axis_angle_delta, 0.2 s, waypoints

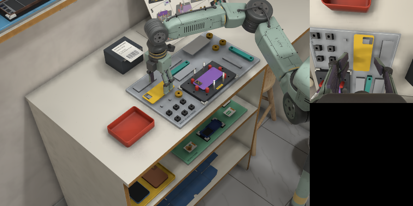R 724 158 912, -1 -1 -100, 100 6 -1, 70. Base. Camera -127 984 2080, 50 -46 -73, -72 -69 -5

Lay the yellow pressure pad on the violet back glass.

position: 0.4 0.5 -1.3; rotation: 0.07 -0.08 -0.99 3.8
base: 0.0 0.0 0.0
